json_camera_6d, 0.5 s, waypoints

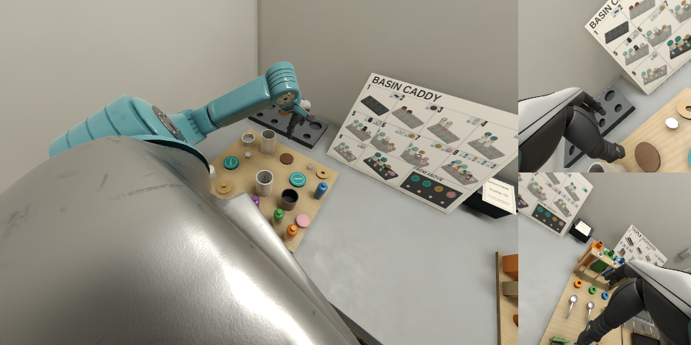R 536 319 190, 1 57 82, 83 -47 31, 96, tips 15 -12 123, 21 106 124, 4 106 125. L 127 -150 591, 1 56 83, -59 67 -45, 44, tips 15 -7 125, 15 -87 126, 6 -44 74. Base. Camera 539, 0 -57 -82
{"right": {"position": [0.536, 0.319, 0.190], "rotation": [-0.564, -0.678, 0.472, 0.826, -0.470, 0.312], "gripper": 0.096, "thumb": [0.015, -0.012, 0.123], "index": [0.021, 0.106, 0.124], "middle": [0.004, 0.106, 0.125]}, "left": {"position": [0.127, -0.150, 0.591], "rotation": [0.806, 0.488, -0.334, -0.592, 0.670, -0.448], "gripper": 0.044, "thumb": [0.015, -0.007, 0.125], "index": [0.015, -0.087, 0.126], "middle": [0.006, -0.044, 0.074]}, "base": [0.000, 0.000, 0.000]}

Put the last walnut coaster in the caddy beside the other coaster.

{"right": {"position": [0.536, 0.319, 0.190], "rotation": [-0.564, -0.678, 0.471, 0.825, -0.470, 0.312], "gripper": 0.096, "thumb": [0.015, -0.012, 0.123], "index": [0.021, 0.106, 0.124], "middle": [0.004, 0.106, 0.125]}, "left": {"position": [0.128, -0.138, 0.577], "rotation": [0.805, 0.488, -0.337, -0.593, 0.665, -0.454], "gripper": 0.044, "thumb": [0.015, -0.007, 0.125], "index": [0.016, -0.087, 0.126], "middle": [0.006, -0.044, 0.074]}, "base": [0.000, 0.000, 0.000]}
